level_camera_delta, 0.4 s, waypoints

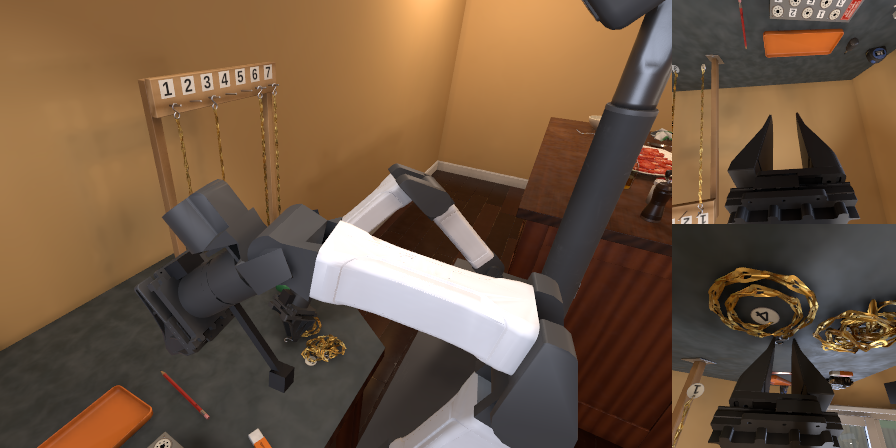R -78 703 671, -42 83 -36, 64 -1 -77, 23. L -187 387 355, -73 63 27, -37 -3 -93, 32. Camera 1497, 2 50 87, 100 -4 0

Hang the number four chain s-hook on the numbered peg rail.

R499500501500500501488 L500500500500500500499
